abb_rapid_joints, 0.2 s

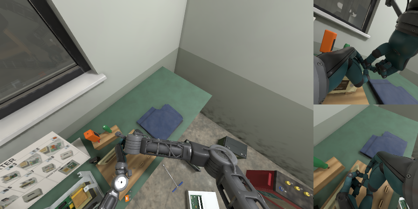R joints 52 2 -89 98 32 -83 123, 341 201 156, -25 46 -85, 87 -27 -41, 0, tips 18 36 106, 19 54 108, 6 44 66, -10 41 58. L joints -50 0 -11 121 58 28 -3, 345 208 150, 87 -27 -41, -43 -83 -36, 0, tips 18 -37 107, 19 -52 108, 7 -45 65, -10 -42 58. Torso joints 479. Base. Head 11 59. Camera 227 13 828, 51 10 -86, 20 -98 0
T_ROB_R: MoveAbsJ [52.0,1.5,-89.4,97.6,32.4,-83.5,123.1], vmax, fine, tool0;
T_ROB_R: g_MoveTo 0.0;
T_ROB_R: Set_thumb [17.9,35.6,106.2];
T_ROB_R: Set_index [18.7,54.4,108.0];
T_ROB_R: Set_middle [6.5,43.7,66.0];
T_ROB_R: Set_ring [-9.9,41.1,57.8];
T_ROB_L: MoveAbsJ [-50.4,-0.3,-10.8,120.7,57.7,28.2,-3.3], vmax, fine, tool0;
T_ROB_L: g_MoveTo 0.0;
T_ROB_L: Set_thumb [17.9,-36.5,106.5];
T_ROB_L: Set_index [19.5,-52.5,107.5];
T_ROB_L: Set_middle [6.5,-44.7,64.6];
T_ROB_L: Set_ring [-10.0,-42.3,57.6];
Set_torso [479.5];
Set_base [0.0,0.0,0.0];
Set_head [11.4,58.9];

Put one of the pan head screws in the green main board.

T_ROB_R: MoveAbsJ [52.0,1.5,-89.5,97.5,32.3,-83.5,123.2], vmax, fine, tool0;
T_ROB_R: Set_thumb [18.5,41.7,103.4];
T_ROB_R: Set_index [19.9,49.2,105.0];
T_ROB_R: Set_middle [6.5,43.7,64.0];
T_ROB_R: Set_ring [-9.8,41.3,57.2];
T_ROB_L: MoveAbsJ [-50.3,-0.3,-10.8,120.6,57.7,28.2,-3.3], vmax, fine, tool0;
T_ROB_L: g_MoveTo 7.6;
T_ROB_L: Set_thumb [17.9,-30.8,107.6];
T_ROB_L: Set_index [18.4,-61.9,107.7];
T_ROB_L: Set_middle [6.5,-43.7,68.1];
T_ROB_L: Set_ring [-10.0,-41.3,61.1];
Set_base [0.0,-0.1,0.0];
Set_head [11.5,58.9];
